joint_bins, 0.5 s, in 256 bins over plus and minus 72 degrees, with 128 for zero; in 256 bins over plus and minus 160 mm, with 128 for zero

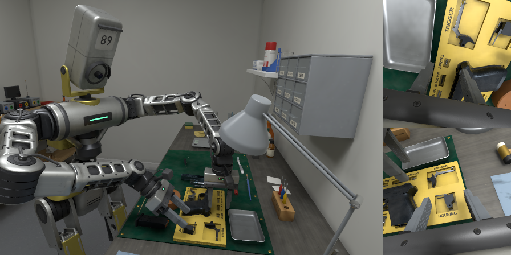R joints 85 28 -107 112 -154 57 83, 503 -4 945, 69 33 -64, 44 -90 0, 59. L joints 102 15 -123 63 -64 70 -24, 560 124 942, 0 0 -100, -90 -44 0, 48. Torso joints 439. Base. Camera 842 -518 1401, -51 82 -27, 84 54 4

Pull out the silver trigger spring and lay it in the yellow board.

141 144 132 163 137 145 131 138 146 167 126 170 118 132 130 140 127 128 128 128
